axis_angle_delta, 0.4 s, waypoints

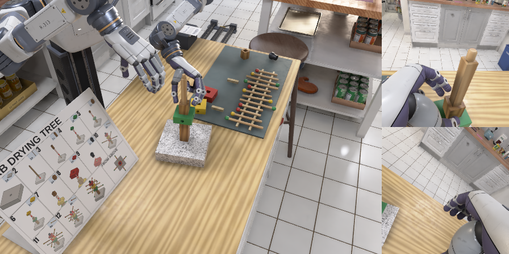R 680 -207 381, -1 0 -100, 95 32 -1, 80, tips 15 -1 124, 21 95 125, 4 94 125, -12 95 122, -28 94 107. L 667 -41 200, 37 -58 -73, -86 -51 -2, 42, tips 15 -18 125, 24 -75 125, 7 -76 125, -10 -40 66, -21 -39 59. Base. Camera 1229 -622 882, -48 52 -70, 73 68 1

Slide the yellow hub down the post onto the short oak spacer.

right position: 0.0 0.0 0.0; gripper: 8.1; thumb: 0.1 0.0 -0.1; index: 0.0 0.0 0.0; ring: 0.0 -0.1 0.0; little: 0.0 0.1 0.0
left position: -1.7 3.4 1.1; rotation: 0.07 0.01 -1.00 7.5; gripper: 7.2; thumb: 0.0 1.5 0.0; index: 0.0 -1.5 0.0; middle: 0.0 -1.4 0.0; ring: 0.0 0.0 0.0; little: 0.0 0.0 0.0
base: 0.0 0.0 0.0
